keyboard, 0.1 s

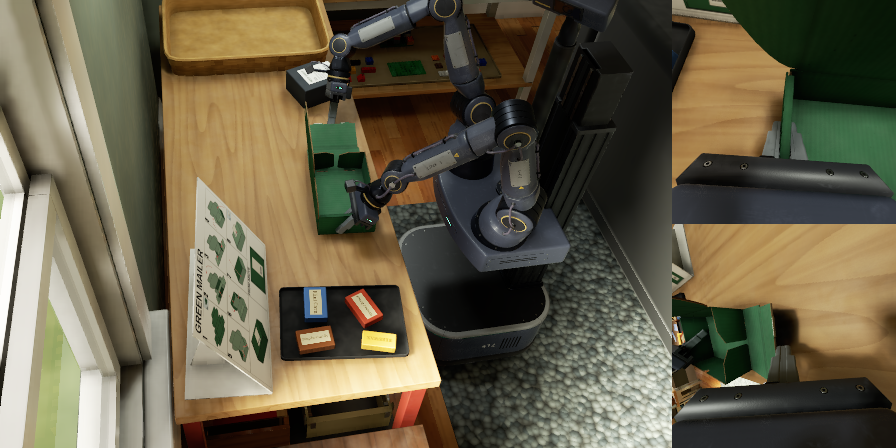R 72 1355 1555, -10 81 -58, -10 57 82, 0. L 101 1385 1179, -56 82 -5, -13 -2 99, 9. Base. Camera 2152, 5 76 65, 100 -6 0

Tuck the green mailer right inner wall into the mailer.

R> d2 r14 s11 z20 L> x3
